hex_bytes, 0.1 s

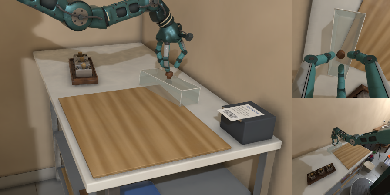R 94 426 1260, 4 100 0, -96 4 -27, 38, tips 0 -27 152, 24 14 153, -23 13 152. Camera 541, 1 40 91, 100 -2 0

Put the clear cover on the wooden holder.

7FE8058657ED7E9801BE3800800800800800800800800800
